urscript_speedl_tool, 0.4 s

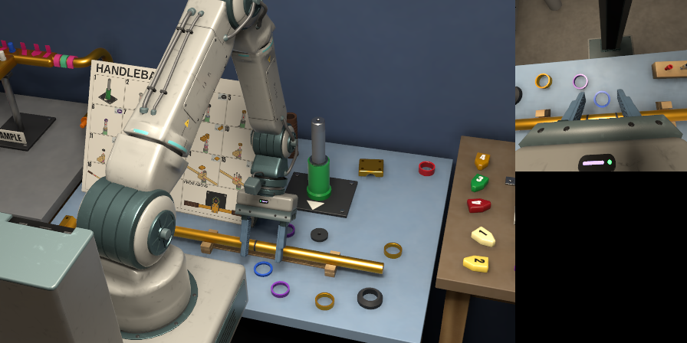R -56 1031 1026, -15 85 -50, -95 1 30, 59. Base. Camera 1860, -4 63 78, 100 6 0

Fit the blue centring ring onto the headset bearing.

speedl(in_tool([-0.037, 0.000, 0.059, 0.00, 0.00, 0.00]), a=5)
rq_move(118)
set_base([0.000, 0.000, 0.000])
